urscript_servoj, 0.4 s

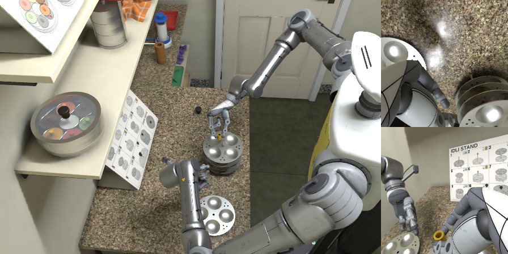R joints 51 69 -88 122 81 -3 43, 494 -126 1062, -34 70 -62, 90 43 0, 4, tips 16 35 134, 17 63 135, 7 48 68, -11 47 60. L joints 38 38 -54 104 88 -73 130, 491 19 1000, -36 -90 -24, 7 -28 96, 3, tips 16 -36 134, 17 -65 136, 7 -47 80, -11 -44 71. Torso joints 939. Base. Camera 221 687 2141, 28 -57 -77, -92 -40 -4
servoj([0.8956, 1.2126, -1.5293, 2.1243, 1.4178, -0.0456, 0.7445]) # right
rq_move(245) # right
set_thumb([0.016, 0.035, 0.134]) # right
set_index([0.017, 0.063, 0.135]) # right
set_middle([0.007, 0.048, 0.068]) # right
set_ring([-0.011, 0.047, 0.060]) # right
servoj([0.6586, 0.6713, -0.9461, 1.8175, 1.5319, -1.2797, 2.2738]) # left
rq_move(247) # left
set_thumb([0.016, -0.036, 0.134]) # left
set_index([0.017, -0.065, 0.136]) # left
set_middle([0.007, -0.047, 0.080]) # left
set_ring([-0.011, -0.044, 0.071]) # left
set_torso([0.939])
set_base([0.000, 0.000, 0.0000])

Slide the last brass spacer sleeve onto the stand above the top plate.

servoj([0.8750, 1.2402, -1.5923, 2.1214, 1.4000, 0.0277, 0.7246]) # right
rq_move(255) # right
set_thumb([0.017, 0.050, 0.130]) # right
set_index([0.019, 0.050, 0.130]) # right
servoj([0.6593, 0.6698, -0.9466, 1.8139, 1.5321, -1.2799, 2.2721]) # left
set_middle([0.007, -0.047, 0.079]) # left
set_base([0.000, 0.000, 0.0004])
